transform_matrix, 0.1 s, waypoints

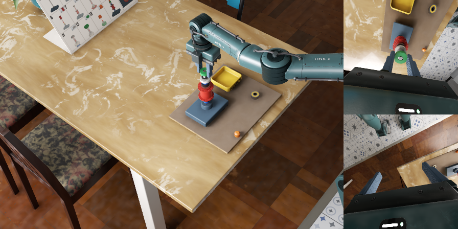R 286 40 364, 0 0 -100, 0 100 0, 110. L 568 477 223, -1 0 -100, -97 -24 1, 31. Camera -449 1240 1573, 54 -32 -78, -60 -79 -9
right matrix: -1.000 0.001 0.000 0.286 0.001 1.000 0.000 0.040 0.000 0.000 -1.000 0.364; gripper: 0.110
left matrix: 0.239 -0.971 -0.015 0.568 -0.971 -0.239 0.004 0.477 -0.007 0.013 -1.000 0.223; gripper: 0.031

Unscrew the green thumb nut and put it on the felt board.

left matrix: 0.238 -0.971 -0.014 0.567 -0.971 -0.238 0.004 0.476 -0.007 0.013 -1.000 0.247; gripper: 0.000
